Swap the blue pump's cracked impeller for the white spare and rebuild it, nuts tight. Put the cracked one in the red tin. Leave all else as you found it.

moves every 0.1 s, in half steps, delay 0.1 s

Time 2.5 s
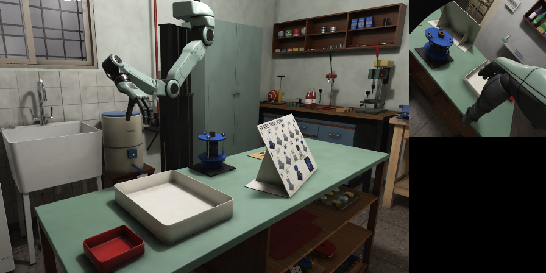C513 R430547546500600500585500447115t519487648i527625649m505626650r484626645e453518621

hold
R501494498500506500500
R501484496500514500500
R502478494500524500500
R502474494500530500500
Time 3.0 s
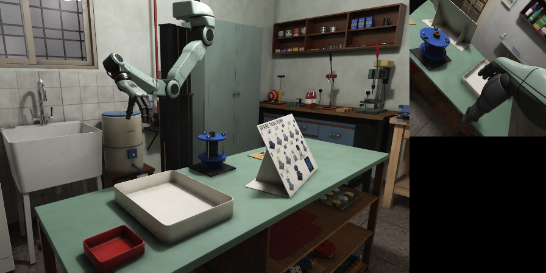C513 R431545546500600500581500441115t519487648i527625649m505626650r484626645e453518621

R502474494500534500500
R502476494500534500500
R503478493500534500500
R503480493500534500500
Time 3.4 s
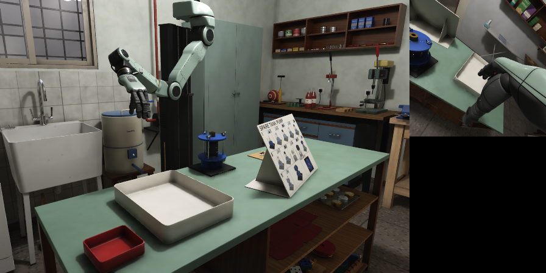C513 R431539544500600500562500422115t519487648i527625649m505626650r484626645e455521623

R502478494500534500500
R502476494500534500500
R502476494498534499500
R502476494500534500500
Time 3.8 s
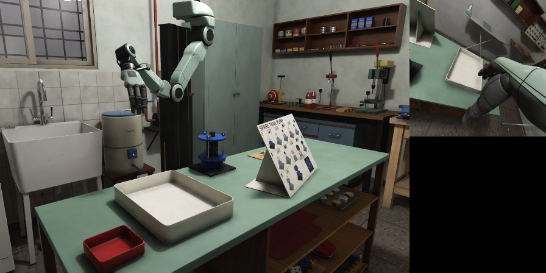C513 R431534543500600500542500409115t519487648i527625649m505626650r484626645e458523625

R501476492499528502500
R503480493499520502500
R501488496500512500500
R500494500
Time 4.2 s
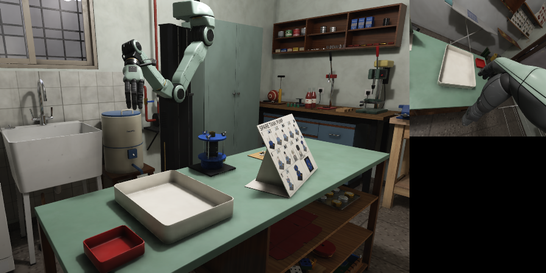C513 R432529541500600500520500402115t519487648i527625649m505626650r484626645e461525625

hold
R500500500500500500500
R500500500
B500500502
B500500506
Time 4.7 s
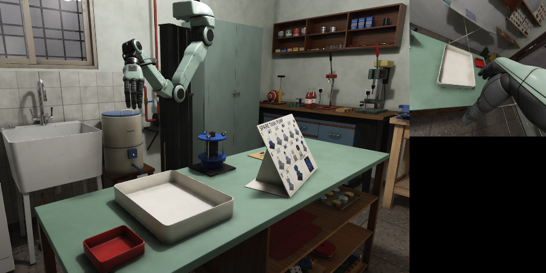C513 R432529541500600500519500402115t519487648i527625649m505626650r484626645e461524625

B500500513
B500500519
B500500525
R503500499 B500500531
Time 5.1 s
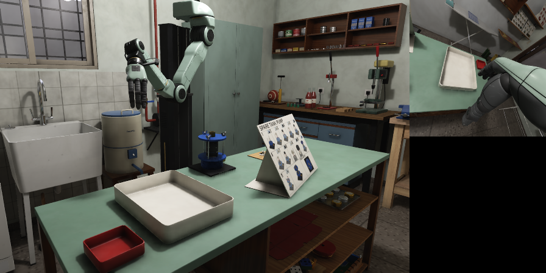C513 R436529540500600500522500402115t519487648i527625649m505626650r484626645e463524624

B500500537
R502500501 B500500542
B500500546
B500500551
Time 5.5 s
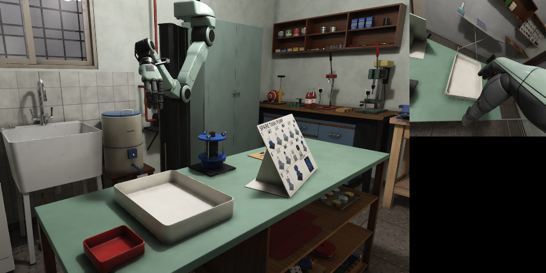C513 R451529536500600500532500405115t519487648i527625649m505626650r484626645e470524622

B500500555
B500500558
R502500501 B500500561
B500500563
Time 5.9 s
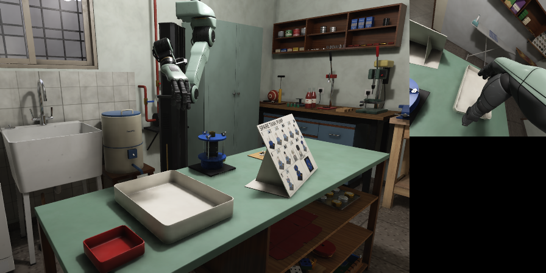C513 R476529533500600500547500412115t519487648i527625649m505626650r484626645e481524621

B500500565
B500500566
B500500568
B500500567
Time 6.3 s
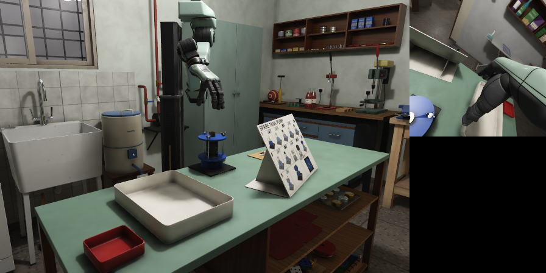C513 R507529535500600500564500423115t519487648i527625649m505626650r484626645e494525623

B500500567
B500500566
B500500564
B500500562
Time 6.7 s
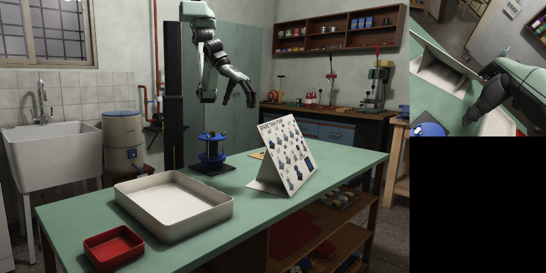C513 R542529545500600500580500440115t519487648i527625649m505626650r484626645e507525627

B500500559
B500500555
B500500552
B500500548
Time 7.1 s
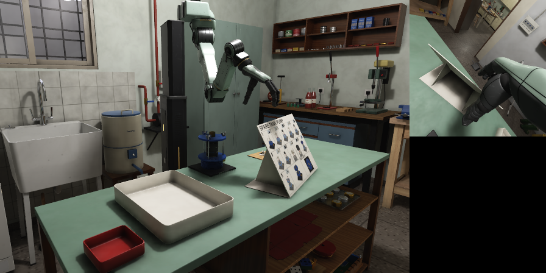C513 R566529559500600500590500456115t519487648i527625649m505626650r484626645e518525633

B500500543
B500500538
B500500532
B500500527
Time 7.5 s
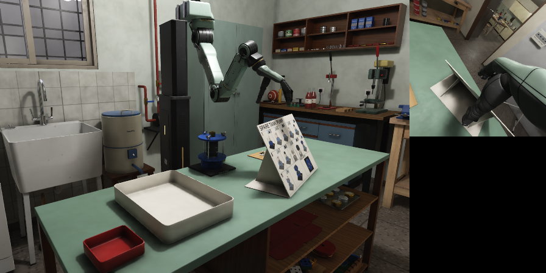C513 R582529570500600500594500467115t519487648i527625649m505626650r484626645e525525638

R498500498 B500500521
B500500515
R498498498 B500500508
hold
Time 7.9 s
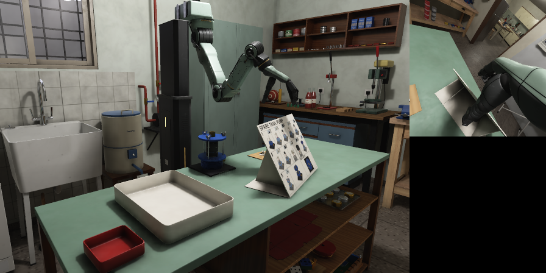C513 R590529578500600500597500474115t519487648i527625649m505626650r484626645e528525641

B497500501
B492500501
B486500501
B481500502
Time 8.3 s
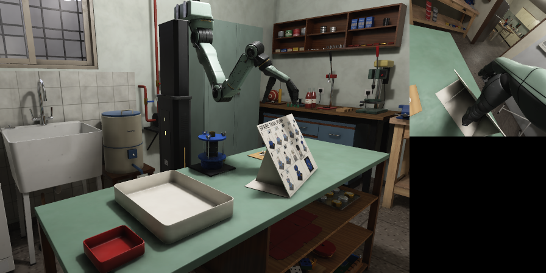C513 R590529579500600500597500476115t519487648i527625649m505626650r484626645e527524640

B477500503
B472500503
R500500500 B468500504
B463500505
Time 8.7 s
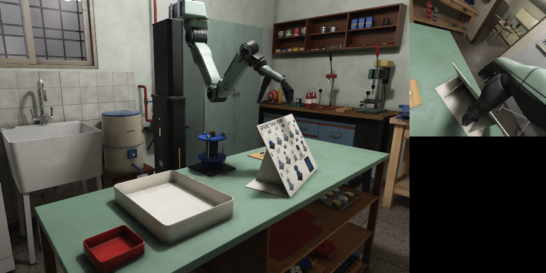C513 R582529574500600500597500476115t519487648i527625649m505626650r484626645e519524635

B459500505
B455500505
B452500506
B449500507
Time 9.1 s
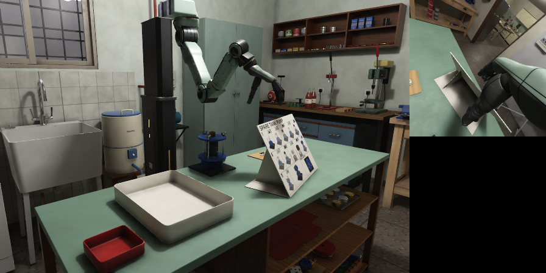C513 R569529565500600500597500478115t519487648i527625649m505626650r484626645e504524626

B446500507
B443500507
B440499508
B439499508
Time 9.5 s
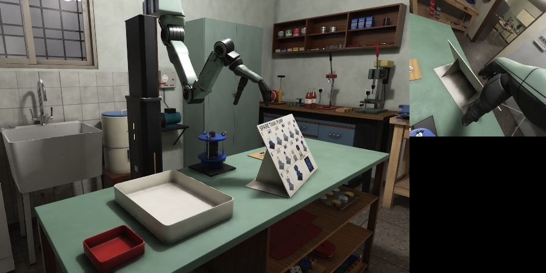C513 R551529554500600500598500480115t519487648i527625649m505626650r484626645e485524613

B438500506
B436500506
B435499508
B436499508
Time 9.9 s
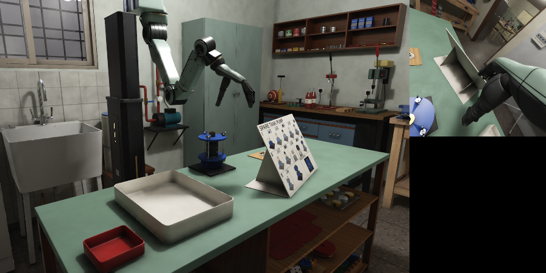C513 R531529540500600500598500482115t519487648i527625649m505626650r484626645e464524598

B436500507
B436500507
B436499508
B438499508
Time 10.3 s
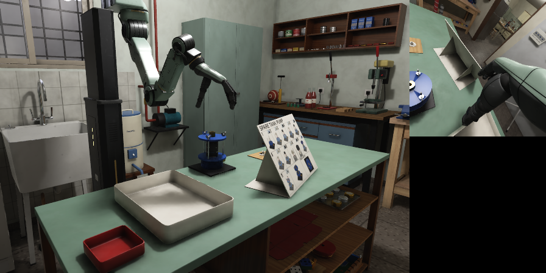C513 R510529525500600500599500484115t519487648i527625649m505626650r484626645e442524582

B440500506
B442500505
B444499507
B447499507
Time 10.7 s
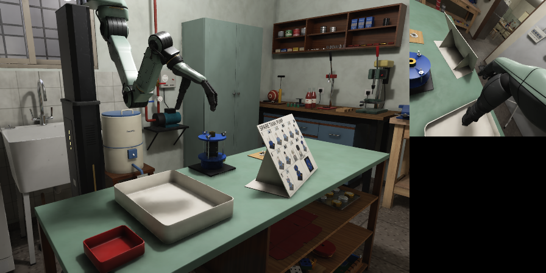C513 R490529511500600500599500486115t519487648i527625649m505626650r484626645e421524566

B450500505
B454500504
B457500506
B461500505
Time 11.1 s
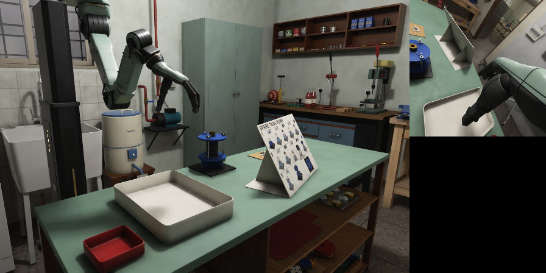C513 R475529499500600500599500488115t519487648i527625649m505626650r484626645e404524552

B465500504
B470500504
B475500504
B479500503
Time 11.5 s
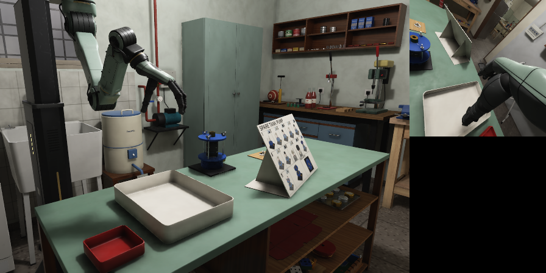C513 R464529490500600500599500490115t519487648i527625649m505626650r484626645e393524543

B484500502
B489500501
B494500500
hold
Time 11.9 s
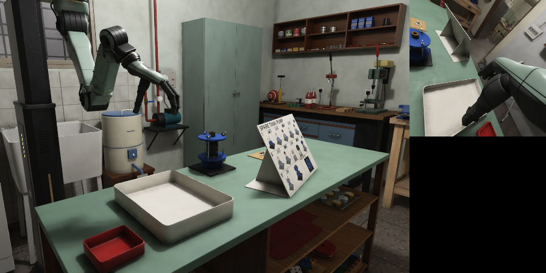C513 R459529486500600500600500490115t519487648i527625649m505626650r484626645e388524538

hold
hold
R500508500e500508500
R498522500e500522500
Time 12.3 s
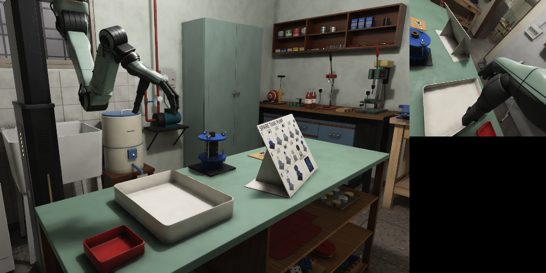C513 R459529486500600500600500490115t519487648i527625649m505626650r484626645e387524538

R498538500e498536502
R500548500e498542504
R502546500e498542502
R500540500e500540500
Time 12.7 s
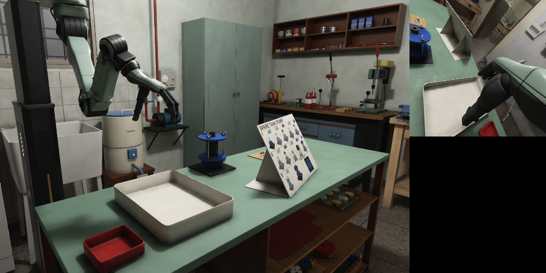C513 R459537486500600500600500490115t519487648i527625649m505626650r484626645e387532538

R498538500e500540500
R498538500e500540500
R500534502e502538498
R502522502e504530494
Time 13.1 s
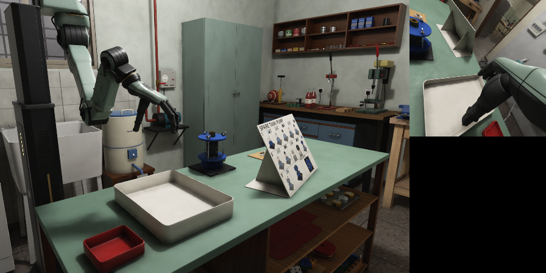C513 R459546486500600500600500490115t519487648i527625649m505626650r484626645e387541538

hold
hold
hold
R498502500
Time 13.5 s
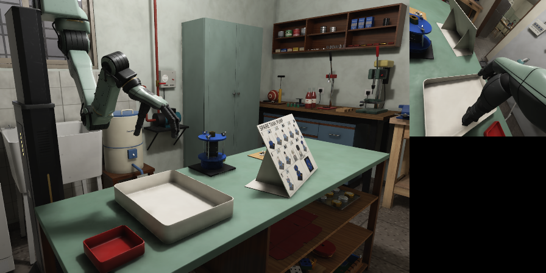C513 R459549486500600500600500490115t519487648i527625649m505626650r484626645e387544538

hold
Rt503501501i500502499
Rt533521503i501508497m500507499r500502499
Rt564556491i504527486m500524496r499514495
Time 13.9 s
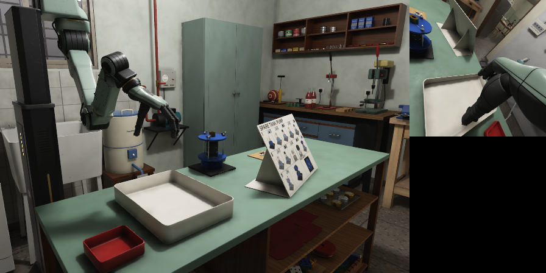C513 R459549486500600500600500490115t523489648i527625649m505626650r484626645e387544538

Rt565588467i506541472m500544483r496531486
Rt526601447i506536471m501539481r495536480
Rt487579453i503520480m501528480r496524483
Rt475544474m500514488r498512490
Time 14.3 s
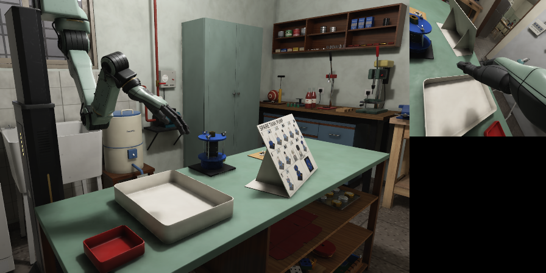C513 R459549486500600500600500490068t597578617i533662627m505669635r480658631e387544538

Rt484515492i500500499m500507493r499506494
Rt494496505i494483515m499484513r500497503
Rt493479514i489447530m499429527r501462521
Rt483462514i491412525m501385496r505404511
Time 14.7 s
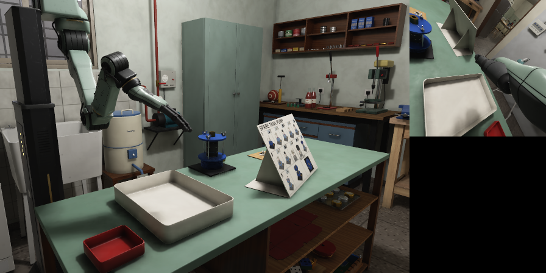C513 R459549486500600500600500490031t572619593i532661628m505678628r478669622e387544538

Rt468452503i497419510m503401451r508391463
Rt466456492i500453498m502450447r507430442
Rt476471493r503479457
Rt487486496i500495499m501497492
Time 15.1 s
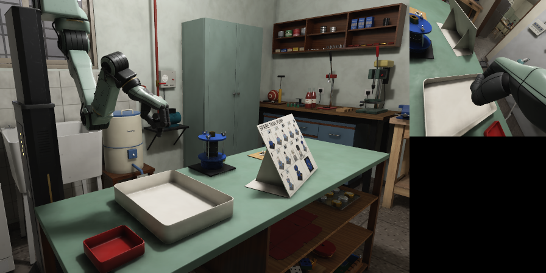C513 R459549486500600500600500490000t536562601i523566651m507553597r486549592e387544538

Rt495495497i500495499m500500494r500499493
R504500506i500495499r500501494
R513500521i500495499r500501496
R527500542
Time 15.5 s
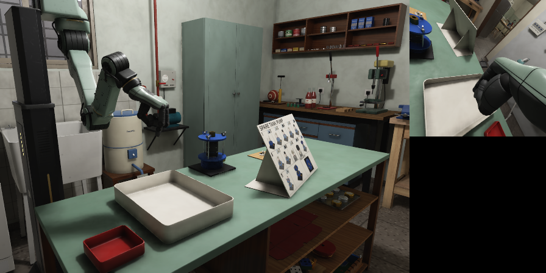C513 R459549487500600500600500490000t528553597i523560650m508553590r487548580e387545538

R546500567
R557500582
R560500588
R560500590
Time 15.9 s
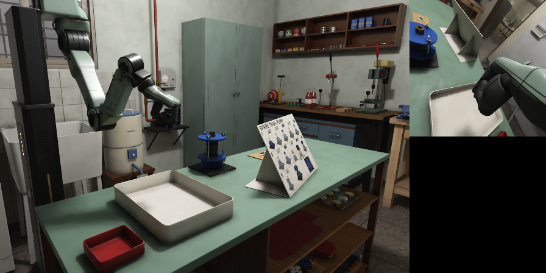C513 R470549502500600500600500490000t528553596i523557649m507553590r487549580e391547545

R560502590
R560500588
R560500588
R560500590
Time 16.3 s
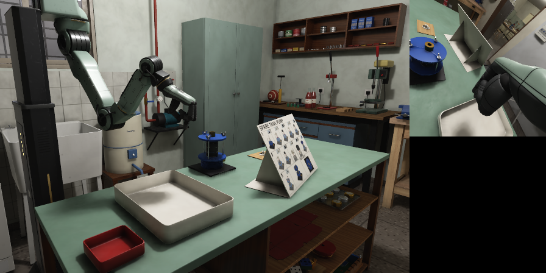C513 R484549522500600500600500490000t528553596i523557649m507553590r487549580e398548555

R562500590
R560500588
R560500588
R559500586
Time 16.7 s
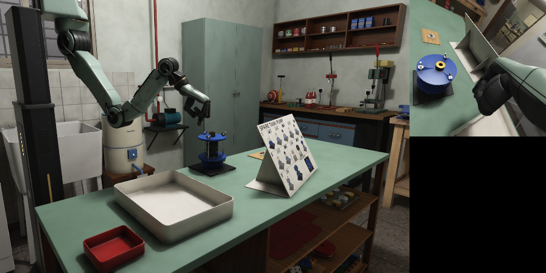C513 R497549542500600500600500490000t528553596i523557649m507553590r487549580e405547564

R555500582500498500500
R546500569
R531500548
R518500527
